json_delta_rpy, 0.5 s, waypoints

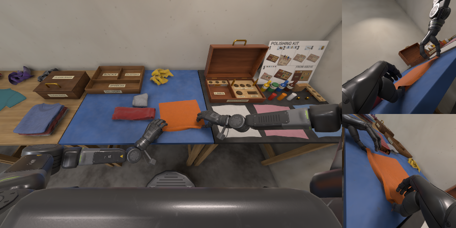R 422 -189 23, 18 19 -97, 68 68 26, 32, tips 15 24 124, 21 71 125, 4 71 125, -13 70 121, -28 74 109. L 389 41 26, 63 -49 -60, -50 34 -80, 27, tips 16 -29 123, 21 -71 125, 4 -72 125, -13 -71 121, -28 -73 110. Base. Head 0 54. Camera 65 -1 626, 58 0 -82, 0 -100 0

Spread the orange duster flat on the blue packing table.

{"right": {"position": {"x": -0.4, "y": 0.1, "z": -0.7}, "grip": 0.37, "thumb": {"thumb_x": 0.0, "thumb_y": -3.0, "thumb_z": -0.1}, "index": {"index_x": -0.1, "index_y": -0.8, "index_z": 0.2}, "middle": {"middle_x": 0.4, "middle_y": 0.1, "middle_z": -0.4}, "ring": {"ring_x": 0.0, "ring_y": 0.6, "ring_z": 0.0}, "little": {"little_x": 0.1, "little_y": 0.4, "little_z": -0.1}}, "left": {"position": {"x": -1.6, "y": -0.1, "z": -3.3}, "rotation": {"roll": 0.0, "pitch": 0.5, "yaw": 0.0}, "grip": 0.50, "thumb": {"thumb_x": -1.2, "thumb_y": 22.2, "thumb_z": 2.8}, "index": {"index_x": 0.0, "index_y": 0.9, "index_z": 0.1}, "middle": {"middle_x": 0.2, "middle_y": 0.6, "middle_z": 0.3}, "ring": {"ring_x": -0.1, "ring_y": -0.7, "ring_z": 0.0}, "little": {"little_x": 0.1, "little_y": -0.7, "little_z": 0.0}}}
